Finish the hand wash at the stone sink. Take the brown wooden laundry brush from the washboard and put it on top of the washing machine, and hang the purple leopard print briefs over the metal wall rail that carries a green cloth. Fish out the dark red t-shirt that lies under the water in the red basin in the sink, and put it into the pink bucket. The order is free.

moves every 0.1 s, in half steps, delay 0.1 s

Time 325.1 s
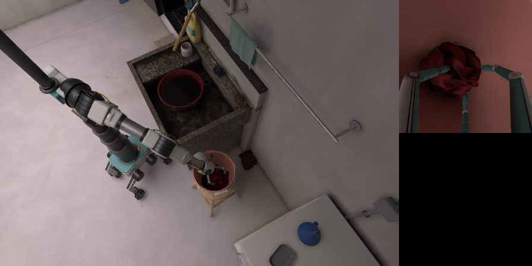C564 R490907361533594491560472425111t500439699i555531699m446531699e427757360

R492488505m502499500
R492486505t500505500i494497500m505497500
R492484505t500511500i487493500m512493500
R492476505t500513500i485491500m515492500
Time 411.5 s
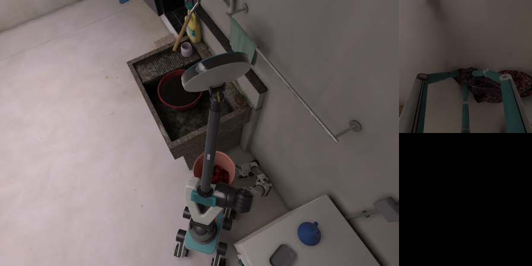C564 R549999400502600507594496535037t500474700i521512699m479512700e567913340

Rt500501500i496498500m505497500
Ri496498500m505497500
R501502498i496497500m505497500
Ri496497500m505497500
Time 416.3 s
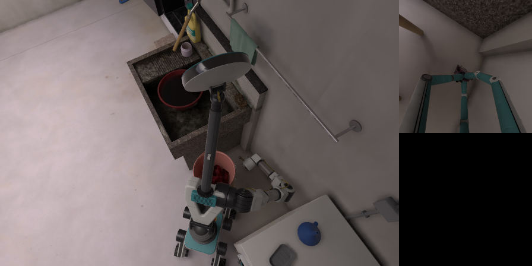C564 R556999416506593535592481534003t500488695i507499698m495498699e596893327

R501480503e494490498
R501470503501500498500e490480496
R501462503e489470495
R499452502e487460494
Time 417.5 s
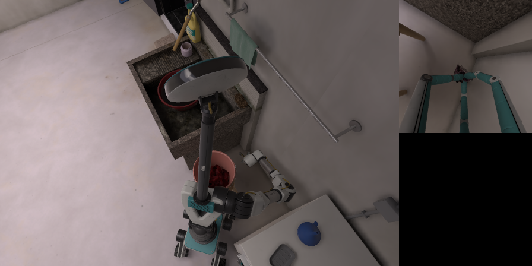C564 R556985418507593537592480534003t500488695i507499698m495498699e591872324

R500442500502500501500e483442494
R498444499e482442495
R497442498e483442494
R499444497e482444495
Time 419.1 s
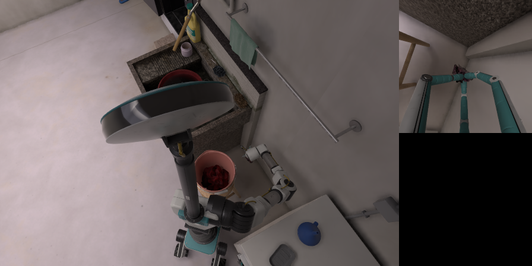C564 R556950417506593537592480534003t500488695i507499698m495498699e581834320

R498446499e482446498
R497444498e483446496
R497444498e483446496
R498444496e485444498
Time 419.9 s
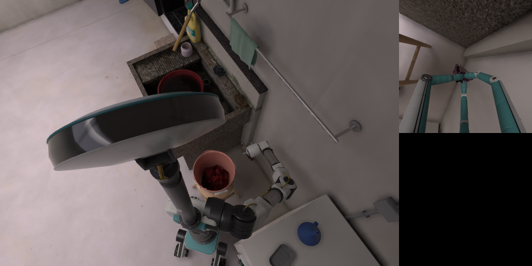C564 R556933417507593536592480534003t500488695i507499698m495498699e576815319

R498446496e487446499
R497444498e487446499
R497440498e488444500
R498442496e488444500
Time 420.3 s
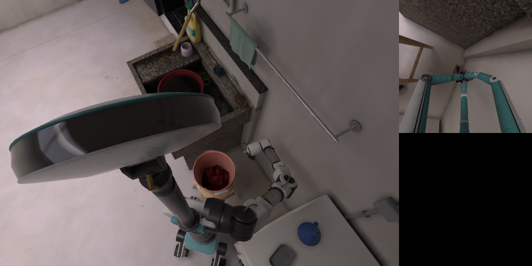C564 R556924416506593536592481534003t500488695i507499698m495498699e574806319

R498442496e488442500
R498442496e487442501
R498444499e486444503
R498450499498500499500e483448504
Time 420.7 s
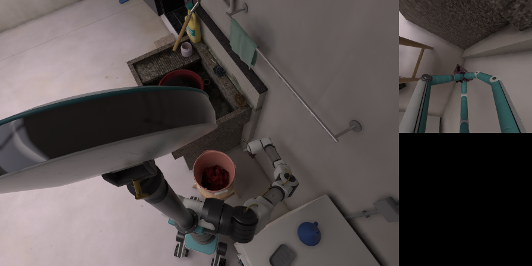C564 R556915416506593536592481534003t500488695i507499698m495498699e573796319

R497460498e486456503
R498468496e492466502
R498476496e496476500
Re498486499
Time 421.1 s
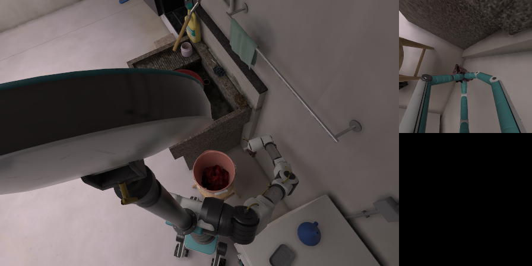C564 R556910416506593535592481534003t500488695i507499698m495498699e571790319

hold
hold
hold
hold
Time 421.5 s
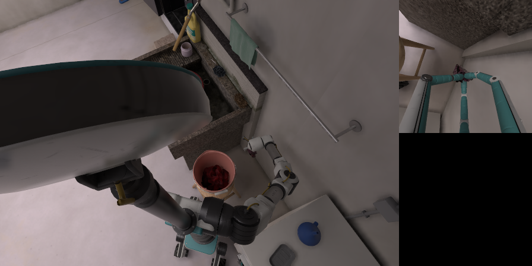C564 R556909416506593535592481534003t500488695i507499698m495498699e571789320

hold
R497474498503500499500
R497450498506502499500
R496412495508502498500
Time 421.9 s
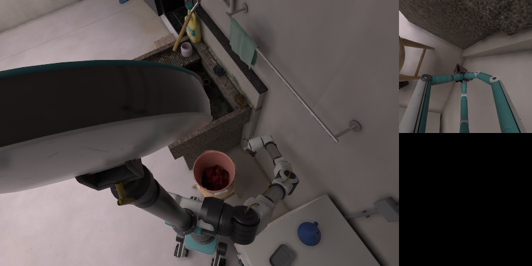C564 R556907416506593536592481534003t500488695i507499698m495498699e573788319

R496384495510504499500
R494358494513504499500
R492342495514506500500
R490332494515506498500
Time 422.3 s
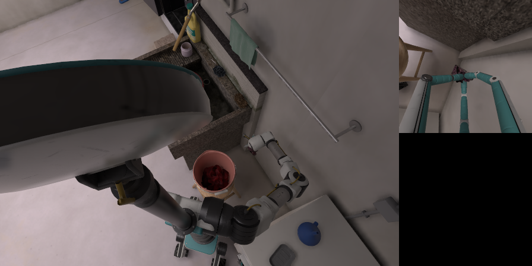C564 R555889416508591541593478531003t500488695i507499698m495498699e584779313

R490328494515506498500
R488328492517504496500
R488328492518504497500
R487330491518504497500
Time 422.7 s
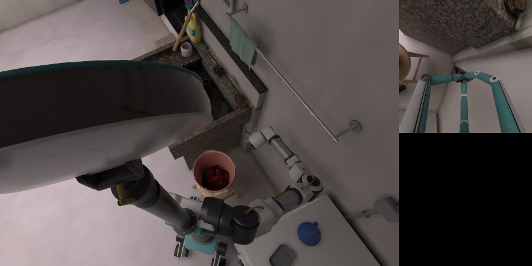C564 R554861416510586549593475526003t500488695i507499698m495498699e593769307

R485330493519504496500
R482330491519502496500
R482332491519502496500
R482338491519502496500
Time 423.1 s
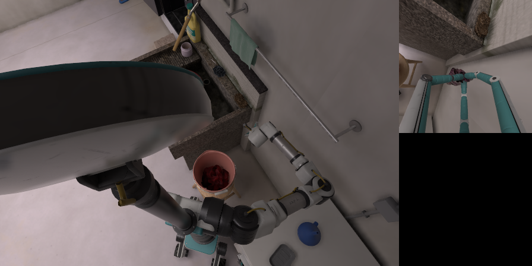C564 R552834415512580558593470521003t500488695i507499698m495498699e598760303

R482348491519502496500
R484372492517502496500
R487396494514500497500
R490434496
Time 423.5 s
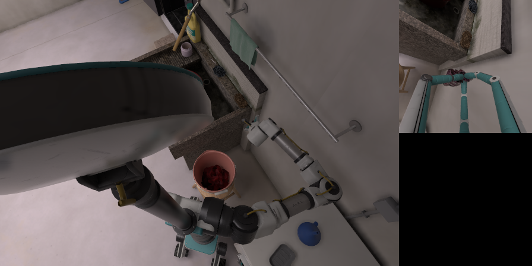C564 R550810414515574566593466517003t500488695i507499698m495498699e600754301

R494466498504500498500
hold
hold
hold
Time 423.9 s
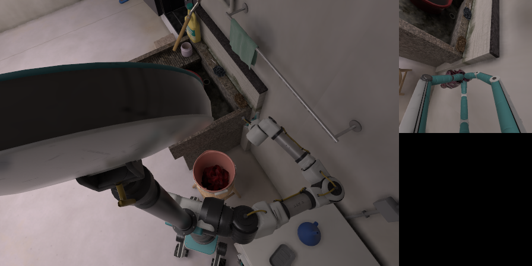C564 R550804414515572568592465516003t500488695i507499698m495498699e600752302

hold
hold
hold
R494498498
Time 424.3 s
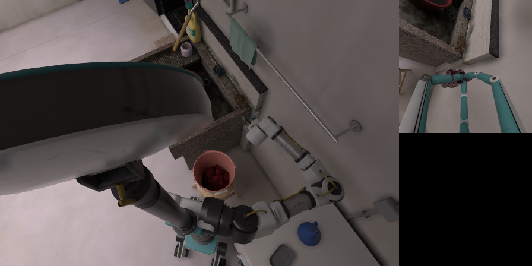C564 R549804414515572568592465516003t500488695i507499698m495498699e600752302

hold
hold
hold
hold
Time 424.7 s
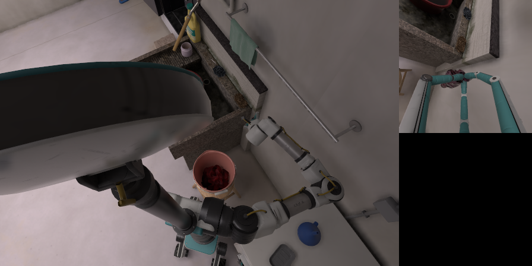C564 R549804414515572568592465516003t500488695i507499698m495498699e600753302

hold
hold
hold
hold
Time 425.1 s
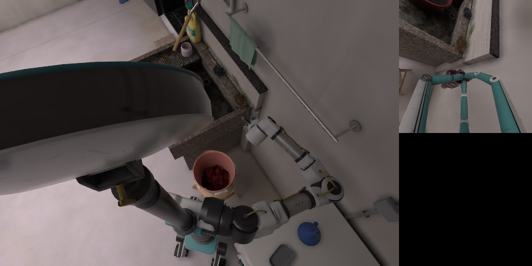C564 R549804414515572568592465516003t500488695i507499698m495498699e600753302

hold
B498501498
B490506488
B478513473
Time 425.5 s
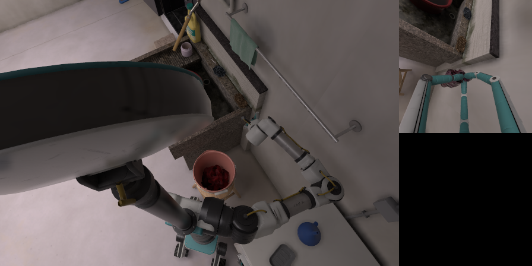C564 R549804414516572568592465516003t500488695i507499698m495498699e599753299

B465522457
B455528446
B449533438
B447534436
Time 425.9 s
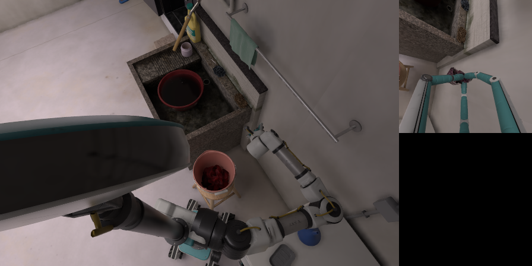C564 R553804390524572565594465504003t500489695i507499698m495498699e586753268

B449532438
B455528445
B465521457
B478513472
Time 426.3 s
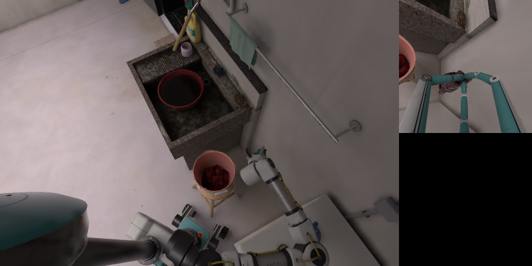C564 R551803358535572561593465488003t500489695i507499698m495498699e566753234

B491505488
hold
hold
hold
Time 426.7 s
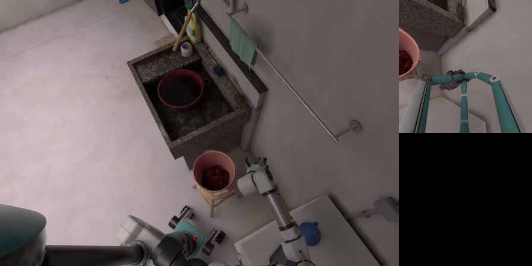C564 R552804352537572559593465485003t500489695i507499698m495498699e564753229

hold
hold
hold
hold
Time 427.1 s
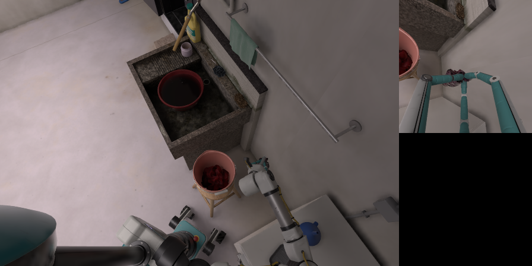C564 R552804352537572559593465485003t500489695i507499698m495498699e564753229

hold
hold
hold
hold
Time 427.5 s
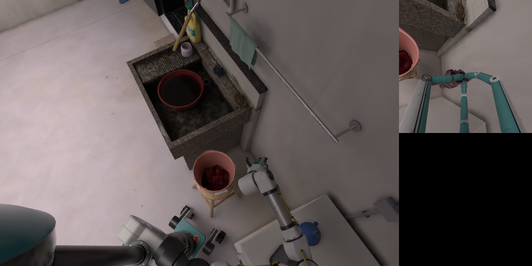C564 R552804352537572559593465485003t500489695i507499698m495498699e564753229

hold
hold
hold
hold
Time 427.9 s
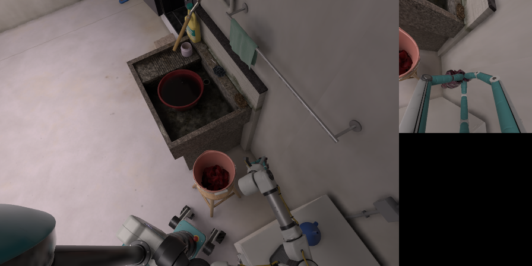C564 R552804352537572559593465485003t500489695i507499698m495498699e564753229

hold
hold
hold
hold
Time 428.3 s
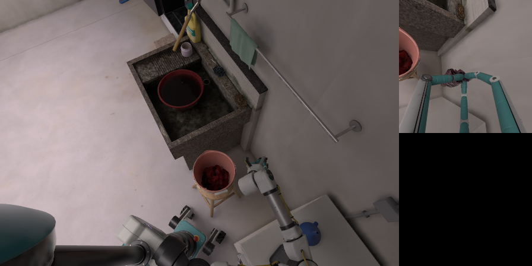C564 R552804352537572559593465485003t500489695i507499698m495498699e564753229

hold
hold
hold
hold
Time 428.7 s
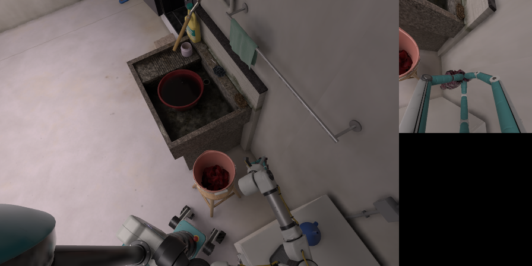C564 R552804352537572559593465485003t500489695i507499698m495498699e564753229

hold
hold
hold
hold
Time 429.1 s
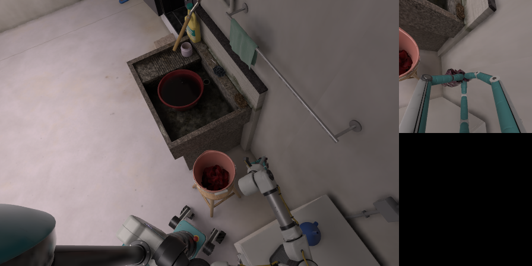C564 R552804352537572559593465485003t500489695i507499698m495498699e564753229

hold
hold
hold
hold
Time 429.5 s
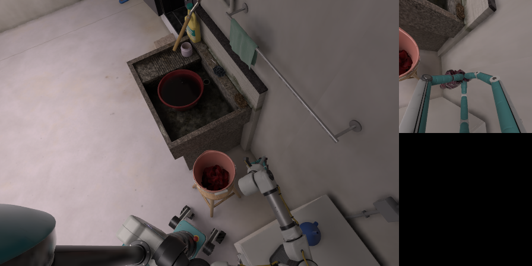C564 R552804352537572559593465485003t500489695i507499698m495498699e564753229

hold
hold
hold
hold
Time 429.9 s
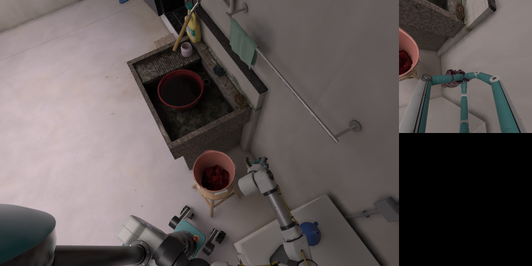C564 R552804352537572559593465485003t500489695i507499698m495498699e564753229

hold
hold
hold
hold
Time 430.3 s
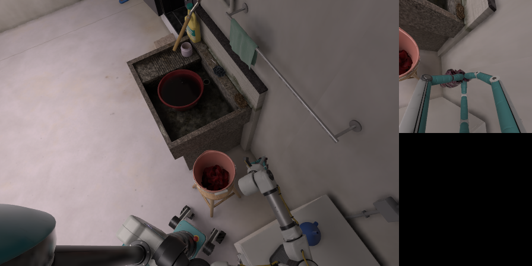C564 R552804352537572559593465485003t500489695i507499698m495498699e564753229

hold
hold
hold
hold
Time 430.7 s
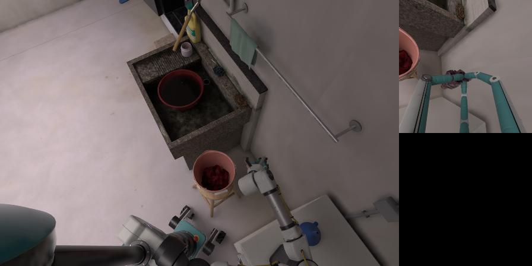C564 R552804352537572559593465485003t500489695i507499698m495498699e564753229

hold
hold
hold
hold
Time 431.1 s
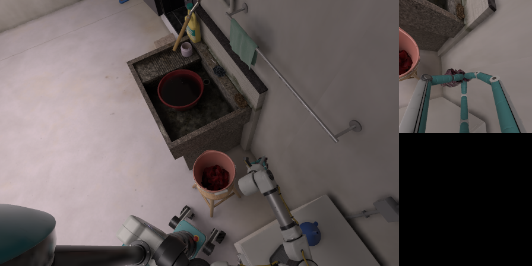C564 R552804352537572559593465485003t500489695i507499698m495498699e564753229

hold
hold
hold
hold
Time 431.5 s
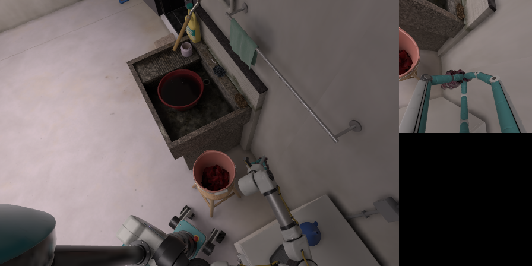C564 R552804352537572559593465485003t500489695i507499698m495498699e564753229

hold
hold
hold
hold
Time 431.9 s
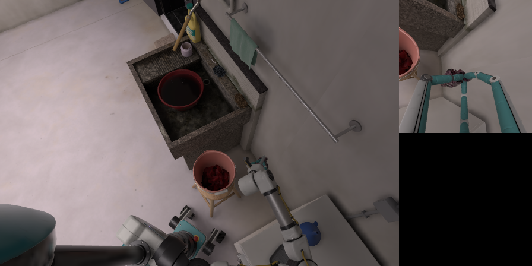C564 R552804352537572559593465485003t500489695i507499698m495498699e564753229

hold
hold
R494470506504500498500
R490438515505502496500
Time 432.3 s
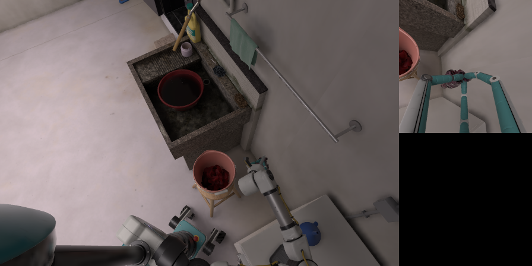C564 R552804352537572559593465485003t500489695i507499698m495498699e564752229

R488398526509502494500
R486374534512504493500
R485354538514504490500
R484344540515504491500
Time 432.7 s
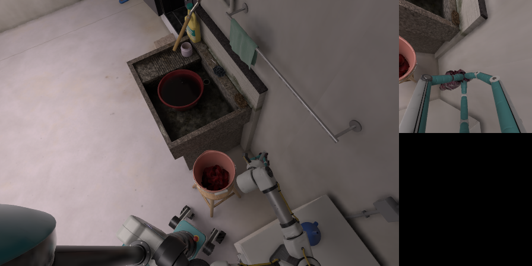C564 R551788357540567562591463482003t500489695i507499698m495498699e564748235

R483340541515504488500
R485338542515504488500
R485338542515504488500
R485336542515504491500
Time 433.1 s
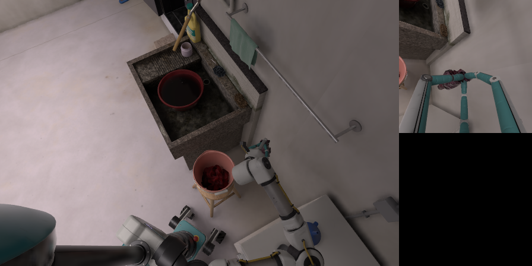C564 R549762364545560567588459477003t500489695i507499698m495498699e564739245

R488338542515504491500
R488338542515502491500
R489338543514502490500
R492338542514504490500
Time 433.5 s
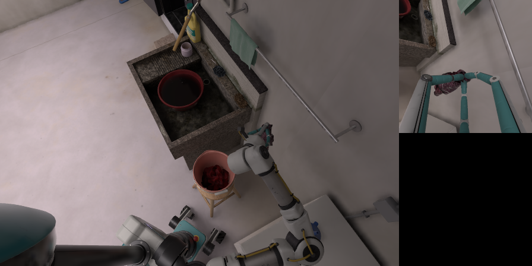C564 R548736371549552570586457472003t500489695i507499698m495498699e561729255

R494338543514504490500
R494338543514504490500
R494338543513502491500
R495336544513502491500
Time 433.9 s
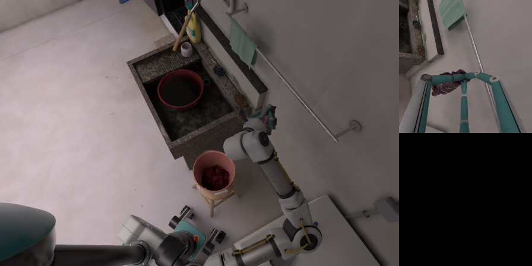C564 R548709379552544573583455467003t500489694i507499698m495498699e556716265

R498338544513504491500
R500338545513504491500
R500338545511504490500
R504342545511502490500
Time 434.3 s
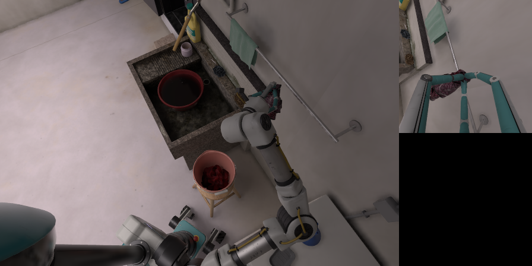C564 R548683386556538574581454463003t500489694i507499698m495498699e549702272

R515358547511502490500
R531382548511502490500
R550414548510502492500
R561442549509502494500
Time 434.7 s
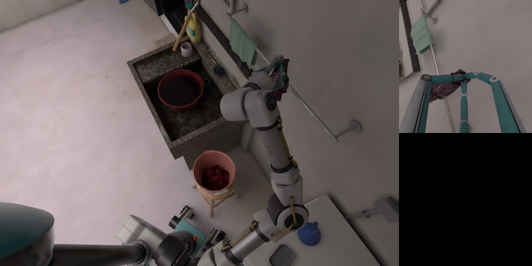C564 R552660394558531575578452460003t500489694i507499698m495498699e540691278

R572466546508500495500
R576482544508500495500
R579494543
R579502543505500496500
